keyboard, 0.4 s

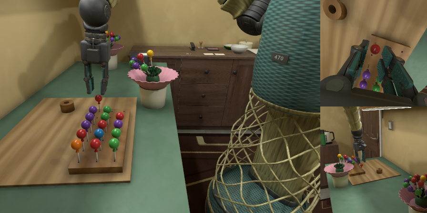R -205 258 626, -9 100 -5, 99 9 7, 30. Camera 380, 1 46 89, 100 -2 0

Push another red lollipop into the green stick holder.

> f2
